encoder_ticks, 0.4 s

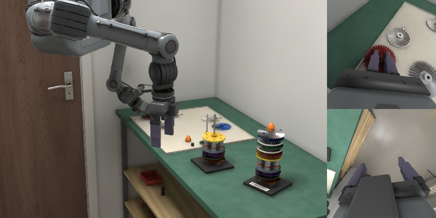R joints 103 47 -117 107 -71 3 149, 464 -266 309, 0 0 -100, 0 -100 0, 94. L joints -40 61 -57 85 58 -49 -70, 24 623 32, 28 72 -63, 92 -38 -2, 19. Torso joints 732. Base. Camera 1003 -1564 893, -36 87 -33, 92 38 0
3215,2579,722,3264,1240,2085,3741,94,1597,2743,1404,3012,2712,1495,1250,19,732,0,0,2048

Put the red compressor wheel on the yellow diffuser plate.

3215,2579,722,3264,1240,2085,3741,94,1629,2801,1321,3062,2741,1456,1282,0,732,0,0,2048
